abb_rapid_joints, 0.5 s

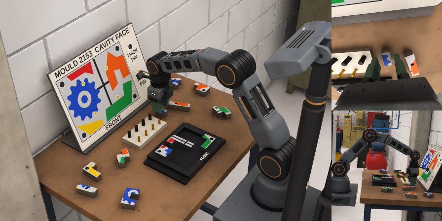R joints 6 31 84 0 64 -12, 571 -52 47, 1 0 -100, 10 -100 0, 36. Torso joints 384. Base. Camera -335 1098 1165, 48 -63 -62, -80 -60 -2
MoveAbsJ [5.9,31.2,84.5,0.2,63.8,-11.7], vmax, fine, tool0;
g_MoveTo 36.3;
Set_torso [384.4];
Set_base [0.0,0.0,0.0];

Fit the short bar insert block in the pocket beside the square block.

MoveAbsJ [5.9,32.3,84.7,0.3,63.1,-12.3], vmax, fine, tool0;
Set_base [0.2,0.0,0.0];
